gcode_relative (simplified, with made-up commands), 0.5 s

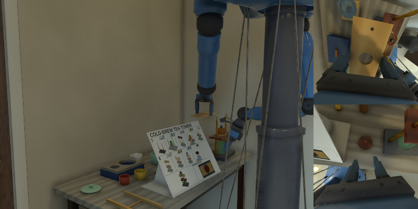R 348 -21 115, 36 26 -89, 80 -58 16, 44. L 591 9 276, 0 0 -100, -75 -66 0, 85. Base. Camera -1050 735 531, 96 -24 -11, -25 -97 0

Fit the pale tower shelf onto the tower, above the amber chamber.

T2 G91 G1 X37.6 Y-59.7 Z20.1 A-0.3 B-0.1 C0.4 S74.8
